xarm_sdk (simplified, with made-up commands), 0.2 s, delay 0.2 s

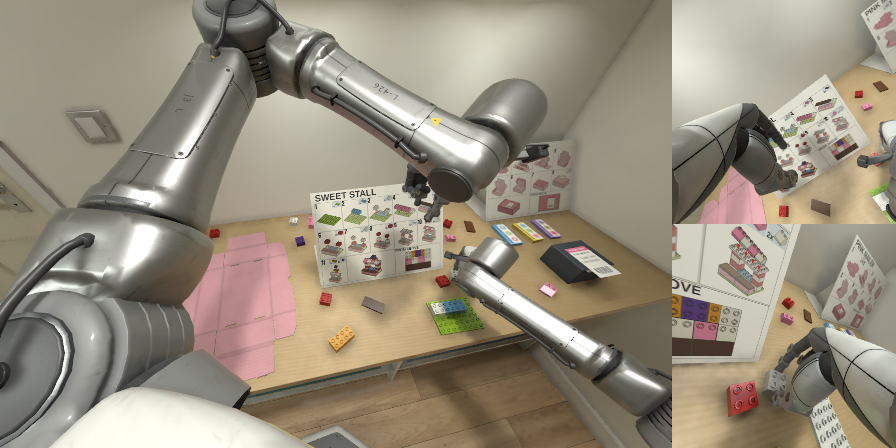R 718 -91 24, 0 0 -100, 100 3 0, 13, tips 15 29 134, 26 68 136, 7 47 74, -11 44 66. L 559 65 342, 0 0 -100, -78 -63 0, 22, tips 14 -24 134, 16 -77 135, 7 -47 80, -11 -44 71. Base. Head 29 41. Camera 130 40 639, 66 36 -66, 48 -88 0
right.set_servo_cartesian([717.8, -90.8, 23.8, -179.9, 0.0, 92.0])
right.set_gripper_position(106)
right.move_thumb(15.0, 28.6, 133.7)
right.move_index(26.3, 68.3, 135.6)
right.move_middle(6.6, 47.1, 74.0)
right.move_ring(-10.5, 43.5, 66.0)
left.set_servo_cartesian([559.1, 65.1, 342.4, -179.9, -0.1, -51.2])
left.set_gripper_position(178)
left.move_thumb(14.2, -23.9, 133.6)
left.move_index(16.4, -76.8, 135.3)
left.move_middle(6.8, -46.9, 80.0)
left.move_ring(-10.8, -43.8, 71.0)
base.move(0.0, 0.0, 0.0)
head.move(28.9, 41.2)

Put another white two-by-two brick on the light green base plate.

right.set_servo_cartesian([715.2, -91.7, 32.4, -179.9, 0.0, 93.0])
right.set_gripper_position(4)
right.move_thumb(20.0, 57.6, 123.7)
right.move_index(21.6, 39.3, 122.6)
right.move_middle(6.7, 47.1, 69.6)
right.move_ring(-10.5, 44.0, 62.5)
left.set_servo_cartesian([559.3, 65.2, 342.3, -179.9, -0.1, -51.2])
left.set_gripper_position(180)
left.move_thumb(14.7, -23.6, 133.6)
left.move_index(16.3, -76.6, 135.3)
left.move_middle(6.7, -47.0, 79.9)
left.move_ring(-10.9, -44.1, 70.7)
head.move(28.8, 41.2)
